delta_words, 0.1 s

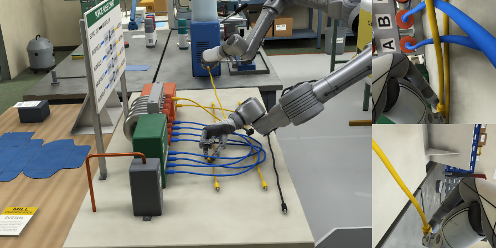R 77 580 2176, -7 61 79, -100 -4 -6, 1, tips 16 38 135, 18 61 136, 7 49 68, -11 47 60. L 40 707 1459, -33 57 -75, 92 4 -38, 2, tips 16 -33 135, 18 -55 135, 7 -47 76, -11 -44 69. Base. Camera 724, -2 37 93, 100 5 0

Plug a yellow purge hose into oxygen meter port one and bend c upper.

R left 1 close 1t495517495i502485494m500500500r500500500 L right 4 up 5 away 12 tipaway 0 close 2t504466486i505528484m500500497r500500497 B500500500
